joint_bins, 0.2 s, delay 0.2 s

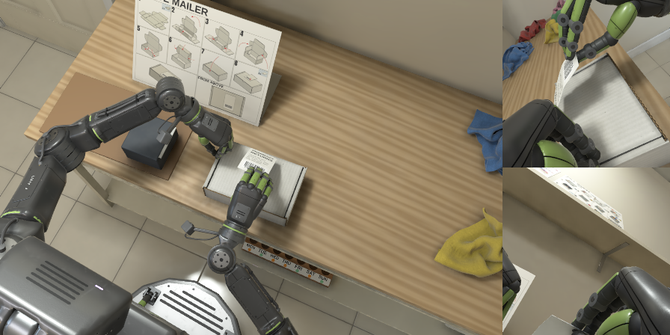R joints 21 30 -59 122 116 61 -91, 495 -68 985, 92 14 -38, 39 -7 92, 0, tips 16 34 123, 22 45 123, 4 46 125, -13 47 121, -28 49 109. L joints 62 27 -55 79 88 -76 -35, 518 55 914, -10 -6 -99, -21 98 -4, 0, tips 15 -41 124, 21 -51 126, 4 -50 125, -12 -51 122, -28 -53 109. Torso joints 409. Base. Camera 126 -263 2058, 32 18 -93, 48 -88 0

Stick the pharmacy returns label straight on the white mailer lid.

127 129 127 126 125 126 132 0 128 128 128 128 128 128 128 128 128 128 128 128 128 128 128 128 128 128 128 128 128 128 0 128 128 128 128 128 128 128 128 128 128 128 128 128 128 128 128 128 128 128
